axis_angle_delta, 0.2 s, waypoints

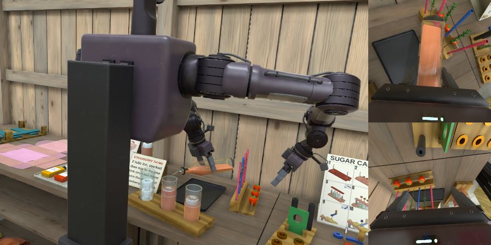R 464 -360 184, 1 51 -86, -100 0 0, 110. L 445 -79 161, 28 -33 -90, -46 -87 18, 59. Base. Camera -614 -506 570, 87 46 -19, 48 -88 7

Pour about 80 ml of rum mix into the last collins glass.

right position: 0.0 0.0 0.0
left position: -0.4 0.1 -2.2; rotation: 0.45 0.89 0.00 9.0; gripper: 4.7
base: 0.0 0.0 0.0
